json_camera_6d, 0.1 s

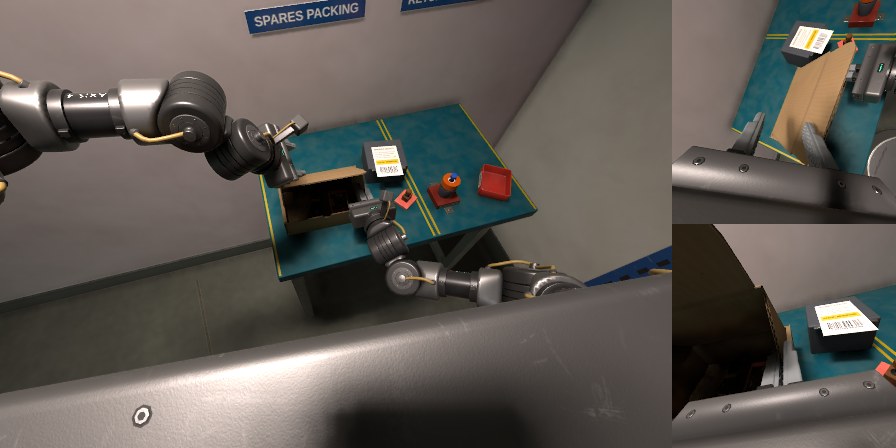R 69 -99 800, -24 -72 66, 97 -21 11, 2. L -90 -140 643, 28 -13 95, 36 93 2, 52. Base. Camera 742, 0 -49 -87
{"right": {"position": [0.069, -0.099, 0.800], "rotation": [-0.058, -0.664, -0.745, 0.970, -0.214, 0.114], "gripper": 0.002}, "left": {"position": [-0.090, -0.140, 0.643], "rotation": [0.890, -0.333, -0.311, 0.358, 0.934, 0.023], "gripper": 0.052}, "base": [0.000, 0.000, 0.000]}

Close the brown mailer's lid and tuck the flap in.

{"right": {"position": [0.069, -0.099, 0.800], "rotation": [-0.054, -0.664, -0.746, 0.970, -0.212, 0.118], "gripper": 0.000}, "left": {"position": [-0.052, -0.144, 0.658], "rotation": [0.925, -0.231, -0.301, 0.242, 0.970, -0.002], "gripper": 0.052}, "base": [0.000, 0.000, 0.000]}
